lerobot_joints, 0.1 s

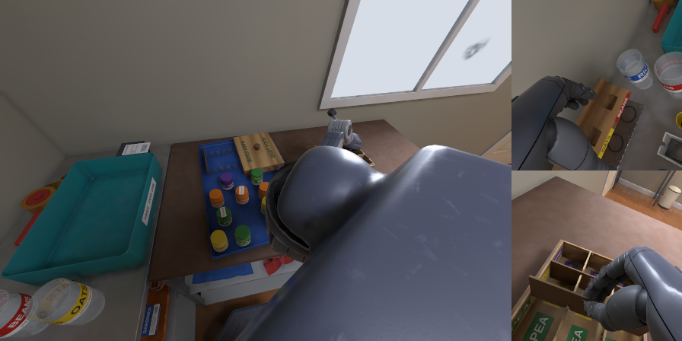R joints 77 45 12 58 -28 -61 56, 116 -841 98, 20 -29 -94, -69 -72 7, 0, tips 15 41 124, 23 53 125, 7 53 125, -10 43 56, -22 42 51. L joints 78 83 -52 112 74 -98 32, 429 355 347, 0 0 -100, -99 -15 0, 96, tips 15 12 123, 21 -106 124, 4 -106 125, -13 -107 122, -28 -104 102. Torso joints 621. Base. Head -56 47. Camera 76 -66 662, 38 -56 -73, -83 -56 0
{"right_j1.pos": 76.9, "right_j2.pos": 44.8, "right_j3.pos": 11.7, "right_j4.pos": 58.3, "right_j5.pos": -27.6, "right_j6.pos": -61.1, "right_j7.pos": 55.9, "right_grip.pos": 0, "right_thumb_x.pos": 15.3, "right_thumb_y.pos": 40.6, "right_thumb_z.pos": 124.2, "right_index_x.pos": 23.5, "right_index_y.pos": 53.3, "right_index_z.pos": 125.3, "right_middle_x.pos": 7.2, "right_middle_y.pos": 53.4, "right_middle_z.pos": 124.8, "right_ring_x.pos": -10.3, "right_ring_y.pos": 43.0, "right_ring_z.pos": 56.2, "right_little_x.pos": -21.9, "right_little_y.pos": 41.9, "right_little_z.pos": 51.2, "left_j1.pos": 77.7, "left_j2.pos": 82.6, "left_j3.pos": -51.7, "left_j4.pos": 111.6, "left_j5.pos": 73.6, "left_j6.pos": -98.4, "left_j7.pos": 32.3, "left_grip.pos": 100, "left_thumb_x.pos": 15.0, "left_thumb_y.pos": 12.0, "left_thumb_z.pos": 123.1, "left_index_x.pos": 21.1, "left_index_y.pos": -105.7, "left_index_z.pos": 124.2, "left_middle_x.pos": 4.0, "left_middle_y.pos": -106.2, "left_middle_z.pos": 125.3, "left_ring_x.pos": -12.5, "left_ring_y.pos": -106.9, "left_ring_z.pos": 121.5, "left_little_x.pos": -28.2, "left_little_y.pos": -104.4, "left_little_z.pos": 102.2, "t1.pos": 620.9, "forward.pos": 0.0, "left.pos": 0.0, "turn_left.pos": 0.0, "pan.pos": -55.9, "tilt.pos": 47.2}

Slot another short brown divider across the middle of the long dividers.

{"right_j1.pos": 77.0, "right_j2.pos": 44.0, "right_j3.pos": 12.0, "right_j4.pos": 58.9, "right_j5.pos": -26.8, "right_j6.pos": -60.1, "right_j7.pos": 56.0, "right_grip.pos": 0, "right_thumb_x.pos": 17.7, "right_thumb_y.pos": 58.3, "right_thumb_z.pos": 116.9, "right_index_x.pos": 21.8, "right_index_y.pos": 43.9, "right_index_z.pos": 121.5, "right_middle_x.pos": 5.9, "right_middle_y.pos": 45.4, "right_middle_z.pos": 120.6, "right_ring_x.pos": -10.6, "right_ring_y.pos": 42.6, "right_ring_z.pos": 56.0, "right_little_x.pos": -21.5, "right_little_y.pos": 41.8, "right_little_z.pos": 51.1, "left_j1.pos": 77.7, "left_j2.pos": 82.6, "left_j3.pos": -51.7, "left_j4.pos": 111.6, "left_j5.pos": 73.6, "left_j6.pos": -98.3, "left_j7.pos": 32.3, "left_grip.pos": 100, "left_thumb_x.pos": 15.0, "left_thumb_y.pos": 12.0, "left_thumb_z.pos": 123.1, "left_index_x.pos": 21.1, "left_index_y.pos": -105.7, "left_index_z.pos": 124.2, "left_middle_x.pos": 4.0, "left_middle_y.pos": -106.2, "left_middle_z.pos": 125.3, "left_ring_x.pos": -12.5, "left_ring_y.pos": -106.9, "left_ring_z.pos": 121.5, "left_little_x.pos": -28.2, "left_little_y.pos": -104.4, "left_little_z.pos": 102.2, "t1.pos": 620.9, "forward.pos": 0.1, "left.pos": 0.0, "turn_left.pos": 0.0, "pan.pos": -55.9, "tilt.pos": 47.2}
